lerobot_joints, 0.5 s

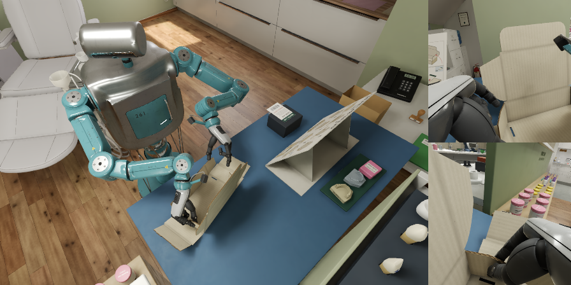R joints 82 9 -76 71 24 -100 141, 673 -110 44, 51 14 -85, 22 -97 -3, 0, tips 15 39 124, 17 50 125, 6 45 63. L joints 59 39 -54 128 18 -82 99, 543 102 106, 37 -49 -78, -90 -39 -19, 50, tips 16 -3 125, 15 -91 125, 6 -43 74. Torso joints 257. Base. Camera 1011 -197 898, -54 33 -77, 58 81 -6
{"right_j1.pos": 82.4, "right_j2.pos": 9.4, "right_j3.pos": -76.0, "right_j4.pos": 71.2, "right_j5.pos": 24.1, "right_j6.pos": -100.3, "right_j7.pos": 140.9, "right_grip.pos": 0, "right_thumb_x.pos": 14.5, "right_thumb_y.pos": 39.0, "right_thumb_z.pos": 124.3, "right_index_x.pos": 16.8, "right_index_y.pos": 50.1, "right_index_z.pos": 125.2, "right_middle_x.pos": 6.3, "right_middle_y.pos": 44.7, "right_middle_z.pos": 62.7, "left_j1.pos": 58.9, "left_j2.pos": 39.0, "left_j3.pos": -53.6, "left_j4.pos": 128.4, "left_j5.pos": 18.1, "left_j6.pos": -82.2, "left_j7.pos": 99.4, "left_grip.pos": 52, "left_thumb_x.pos": 15.7, "left_thumb_y.pos": -2.7, "left_thumb_z.pos": 124.5, "left_index_x.pos": 14.7, "left_index_y.pos": -91.4, "left_index_z.pos": 124.9, "left_middle_x.pos": 6.3, "left_middle_y.pos": -43.4, "left_middle_z.pos": 74.5, "t1.pos": 257.4, "forward.pos": 0.0, "left.pos": 0.0, "turn_left.pos": 0.0}

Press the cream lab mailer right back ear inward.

{"right_j1.pos": 82.3, "right_j2.pos": 9.2, "right_j3.pos": -76.1, "right_j4.pos": 70.7, "right_j5.pos": 24.2, "right_j6.pos": -100.2, "right_j7.pos": 140.6, "right_grip.pos": 0, "right_thumb_x.pos": 19.4, "right_thumb_y.pos": 70.0, "right_thumb_z.pos": 109.3, "right_index_x.pos": 22.5, "right_index_y.pos": 21.8, "right_index_z.pos": 110.2, "right_middle_x.pos": 6.3, "right_middle_y.pos": 44.8, "right_middle_z.pos": 62.6, "left_j1.pos": 56.1, "left_j2.pos": 36.5, "left_j3.pos": -51.9, "left_j4.pos": 131.0, "left_j5.pos": 15.5, "left_j6.pos": -87.7, "left_j7.pos": 111.6, "left_grip.pos": 52, "left_thumb_x.pos": 15.3, "left_thumb_y.pos": -2.1, "left_thumb_z.pos": 124.5, "left_index_x.pos": 14.7, "left_index_y.pos": -91.3, "left_index_z.pos": 124.9, "left_middle_x.pos": 6.3, "left_middle_y.pos": -43.7, "left_middle_z.pos": 74.7, "t1.pos": 256.3, "forward.pos": 0.0, "left.pos": 0.0, "turn_left.pos": 0.0}
